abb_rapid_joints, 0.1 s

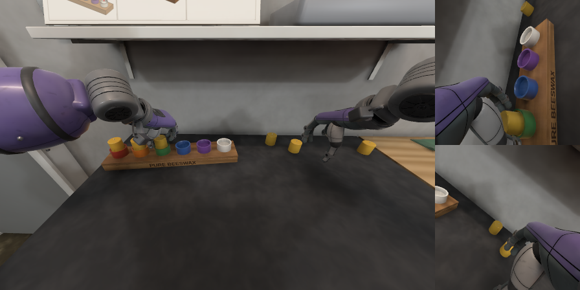R joints 140 73 -89 118 -109 68 -135, 552 -275 96, 8 0 -100, 99 8 8, 65, tips 15 6 124, 24 87 125, 6 86 125, -10 41 66. L joints 138 52 -94 111 60 -66 19, 617 184 76, 29 36 -88, -78 62 -1, 52, tips 15 -13 124, 24 -80 125, 6 -80 126, -10 -40 65. Torso joints 236. Base. Head 0 35. Camera 223 0 334, 82 0 -57, 0 -100 0
T_ROB_R: MoveAbsJ [140.0,73.1,-89.0,118.3,-109.2,68.4,-135.4], vmax, fine, tool0;
T_ROB_R: g_MoveTo 65.2;
T_ROB_R: Set_thumb [14.7,6.4,124.1];
T_ROB_R: Set_index [24.0,86.7,125.2];
T_ROB_R: Set_middle [6.5,86.5,125.0];
T_ROB_R: Set_ring [-9.9,40.5,65.7];
T_ROB_L: MoveAbsJ [138.2,51.7,-93.7,110.7,59.5,-65.7,19.0], vmax, fine, tool0;
T_ROB_L: g_MoveTo 51.8;
T_ROB_L: Set_thumb [14.6,-13.2,124.4];
T_ROB_L: Set_index [23.7,-79.7,125.1];
T_ROB_L: Set_middle [6.4,-80.3,125.5];
T_ROB_L: Set_ring [-9.8,-40.2,65.4];
Set_torso [236.3];
Set_base [0.0,0.0,0.0];
Set_head [0.1,35.0];

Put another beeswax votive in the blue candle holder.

T_ROB_R: g_MoveTo 65.0;
T_ROB_R: Set_thumb [14.5,6.6,124.1];
T_ROB_R: Set_index [23.9,86.0,125.3];
T_ROB_R: Set_middle [6.0,86.5,125.0];
T_ROB_R: Set_ring [-9.9,40.5,65.8];
T_ROB_L: MoveAbsJ [138.6,51.7,-93.4,110.6,60.1,-66.1,18.6], vmax, fine, tool0;
T_ROB_L: g_MoveTo 51.7;
T_ROB_L: Set_thumb [14.7,-13.2,124.4];
T_ROB_L: Set_index [23.7,-79.2,125.2];
T_ROB_L: Set_middle [6.4,-80.4,125.5];
T_ROB_L: Set_ring [-9.8,-40.4,64.9];
Set_base [0.0,-0.2,0.0];
